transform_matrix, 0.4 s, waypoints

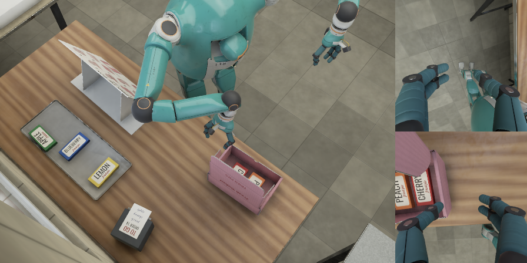R 422 -219 127, 8 -23 -97, -95 -32 0, 66, tips 0 -42 145, 12 41 147, -12 41 146. L 371 298 247, 7 -17 -98, -1 -99 17, 46, tips 0 32 146, 12 -31 146, -12 -31 146. Base. Camera 952 -596 1479, -40 21 -89, 49 87 -1
right matrix: 0.314 -0.946 0.080 0.422 -0.917 -0.324 -0.234 -0.219 0.247 0.000 -0.969 0.127; gripper: 0.066; thumb: 0.000 -0.042 0.145; index: 0.012 0.041 0.147; middle: -0.012 0.041 0.146
left matrix: 0.997 -0.014 0.073 0.371 -0.001 -0.985 -0.171 0.298 0.074 0.170 -0.983 0.247; gripper: 0.046; thumb: 0.000 0.032 0.146; index: 0.012 -0.031 0.146; middle: -0.012 -0.031 0.146
base: 0.000 0.000 0.000

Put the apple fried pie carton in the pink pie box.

right matrix: 0.156 -0.987 0.031 0.370 -0.959 -0.159 -0.235 -0.358 0.237 0.007 -0.971 0.137; index: 0.012 0.042 0.147
left matrix: 0.997 -0.014 0.073 0.371 -0.001 -0.986 -0.169 0.298 0.074 0.169 -0.983 0.247; thumb: 0.000 0.033 0.146
